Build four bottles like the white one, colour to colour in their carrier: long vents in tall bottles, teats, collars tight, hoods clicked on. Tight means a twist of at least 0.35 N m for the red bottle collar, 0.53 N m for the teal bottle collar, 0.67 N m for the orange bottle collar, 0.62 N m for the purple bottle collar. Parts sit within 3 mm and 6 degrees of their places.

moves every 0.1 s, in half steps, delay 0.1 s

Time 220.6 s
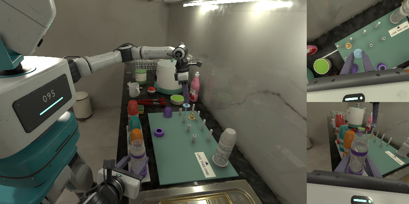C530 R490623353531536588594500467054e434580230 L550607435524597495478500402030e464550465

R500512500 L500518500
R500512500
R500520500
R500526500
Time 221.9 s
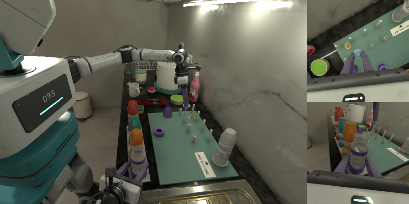C530 R490631353531536588594500467054e432587232 L550610435524597495478500402013e464551465

L500498500
L500486500
L500468500
L501442498
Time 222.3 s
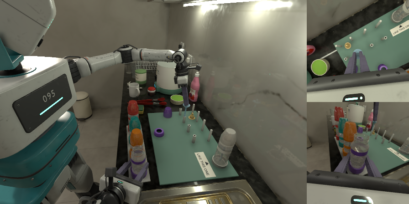C530 R490631353531536588594500467054e432587232 L550608435524597495478500402012e464550465

L498426495
R501502498500500500500 L484430477
L468442455
L454456436
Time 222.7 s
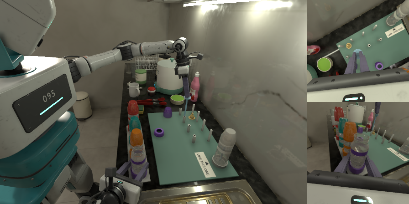C530 R490631353531536588594500467054e431588232 L548593431524597494479500402012e464544464

L445468423
R500502500 L441476416
L441476416e501482494
L441476416e507476485
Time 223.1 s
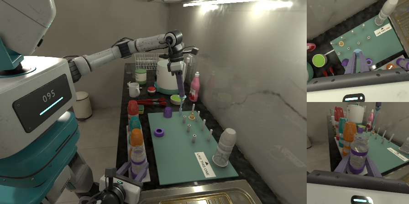C530 R490631353531536588594500466054e432588232 L536586415525597495479500402012e463541464

L440474418e508474482
L440474418e513478477
L441476416e518478471
L443476417e518474464
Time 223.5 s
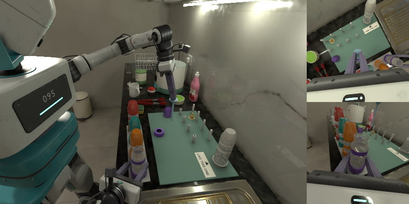C530 R490631353531536588594500466054e432588232 L522580396525597495479500402012e466536459

L443474417
L443474417
L440474418
L440474418
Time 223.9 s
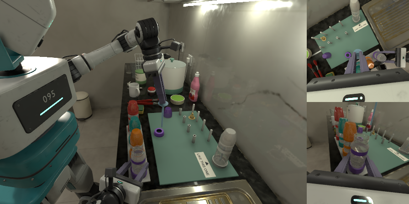C530 R490631353531536588594500466054e432588232 L509574378525597495479500402012e470529449

L443474417
L443476417
L442480419
L451500429
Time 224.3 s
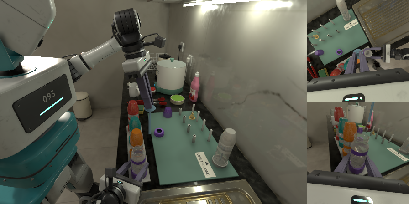C530 R490631353531536588594500466054e432588232 L496569360524597495479500402012e473522434

L461526445
L479556469e511508481
L493578490
L500586500
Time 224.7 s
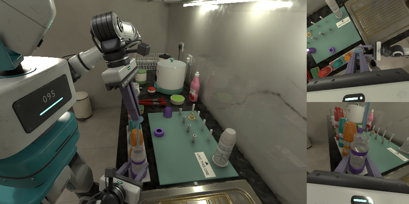C530 R490631353531536588594500466054e432588232 L489577350524597495479500402012e476523428

L502586501
L500586500
L500580500
L500562500
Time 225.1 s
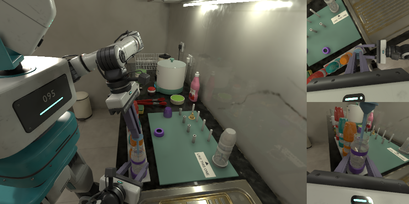C530 R490631353531536588594500466054e432588232 L489596350524597495478500402012e479532429

L500542500
L500522500
hold
hold
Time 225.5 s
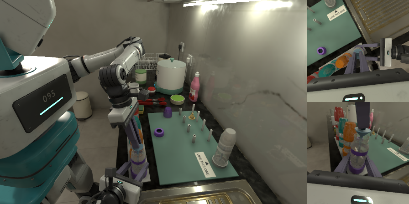C530 R490631353531536588594500466054e432588232 L489604350524597494478500402012e480534429

hold
L502506501
L502514501
L500516500
L500514500500500500514
